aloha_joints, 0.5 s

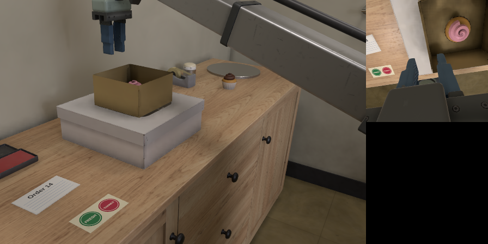R joints -37 107 259 259 0 -107 -9, 831 579 280, 0 0 -100, 71 -71 0, 32. Camera -84 624 467, 89 -23 -40, -24 -97 4
[-0.639, 1.868, 0.259, 0.259, -0.002, -1.871, -0.149, 0.34]

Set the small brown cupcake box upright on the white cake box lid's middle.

done
